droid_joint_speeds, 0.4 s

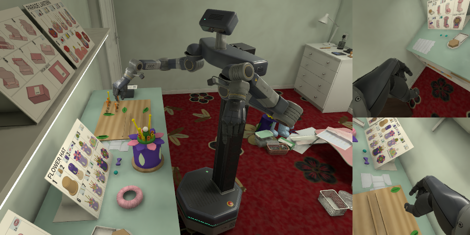R joints 64 75 -77 96 68 -58 5, 570 -262 1054, 19 0 -98, 90 41 17, 13, tips 15 27 124, 15 67 125, 7 43 74, -10 40 66, -21 39 59. L joints 105 91 -46 107 74 -107 43, 302 519 1219, 0 0 -100, -64 -77 0, 26, tips 15 -18 125, 15 -75 126, 6 -44 74, -10 -40 66, -22 -39 60. Torso joints 623. Base. Camera 736 1095 1730, -32 -79 -53, -93 38 0

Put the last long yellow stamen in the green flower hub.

[0.14, 0.00, -0.02, -0.48, -0.24, 0.00, 0.30, 0.87, 0.000, 0.000, 0.000, 0.000, 0.000, 0.000, 0.000, 0.000, 0.000, 0.000, 0.000, 0.000, 0.000, 0.000, 0.000, 0.00, 0.01, 0.01, -0.01, 0.01, -0.01, 0.00, 0.72, 0.000, 0.000, 0.000, 0.000, 0.000, 0.000, 0.000, 0.000, 0.000, 0.000, 0.000, 0.000, 0.000, 0.000, 0.000, -0.004, 0.000, 0.000, 0.000]
